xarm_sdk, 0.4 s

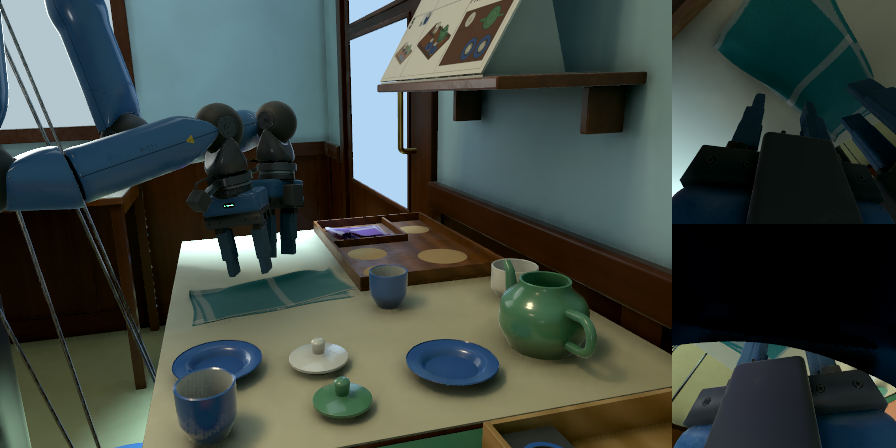R 366 -115 820, 14 -3 -99, 91 -40 14, 45. L 423 -37 820, -5 -18 -98, -70 -70 17, 45. Base. Camera 334 -937 1088, 20 95 -24, 98 -22 -3
right.set_servo_cartesian([366.1, -114.7, 819.7, 172.1, -1.4, 66.6])
right.set_gripper_position(405)
left.set_servo_cartesian([422.7, -36.9, 820.1, 170.4, -5.0, -44.2])
left.set_gripper_position(408)
base.move(0.0, 0.0, 0.0)

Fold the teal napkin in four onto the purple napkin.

right.set_servo_cartesian([390.5, -138.5, 820.6, 176.3, -4.7, 82.8])
left.set_servo_cartesian([405.0, -48.4, 820.7, 175.0, -2.9, -60.7])
base.move(0.1, 0.1, 0.0)
